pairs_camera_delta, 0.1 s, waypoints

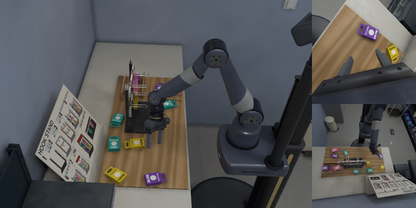R -7 188 1555, -6 97 24, -62 15 -77, 70. Base. Camera 1277, 3 -76 -65

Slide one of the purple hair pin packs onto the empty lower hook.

position x=-2 y=+109 z=-51 rotation rx=+23.8 ry=-39.8 rz=-20.9 | base forward=+0 left=-1 turn_left=+0.0
